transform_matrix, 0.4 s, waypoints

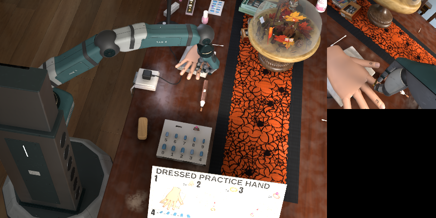R 311 -604 76, 10 47 -88, -4 -88 -48, 1, tips 15 35 124, 16 59 126, 6 43 74. Base. Camera -1002 -633 1615, 58 8 -81, 17 -99 2
matrix: 0.994 -0.043 0.102 0.311 -0.086 -0.878 0.472 -0.604 0.069 -0.477 -0.876 0.076; gripper: 0.001; thumb: 0.015 0.035 0.124; index: 0.016 0.059 0.126; middle: 0.006 0.043 0.074
base: 0.000 0.000 0.000

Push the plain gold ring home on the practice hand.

matrix: 0.994 -0.045 0.099 0.317 -0.086 -0.878 0.471 -0.603 0.066 -0.476 -0.877 0.076; gripper: 0.000; thumb: 0.016 0.036 0.124; index: 0.015 0.058 0.126
